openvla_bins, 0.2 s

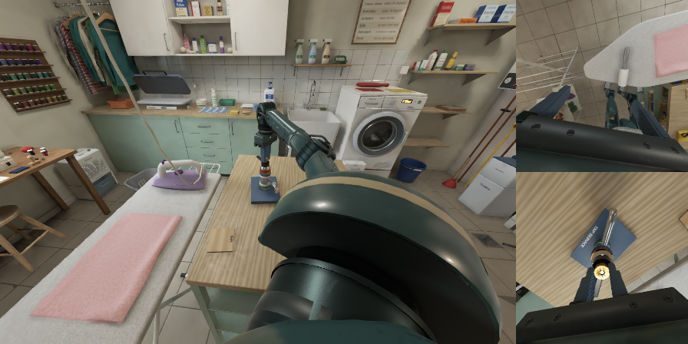R 34 -63 779, 0 84 55, -58 45 -68, 24. L -515 197 -48, 0 84 55, 53 -47 71, 110. Base. Head -58 33. Camera 566, 0 -84 -55

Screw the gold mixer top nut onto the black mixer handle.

128 128 128 128 147 141 81 128 128 128 128 128 128 255 128 128 128 128 128
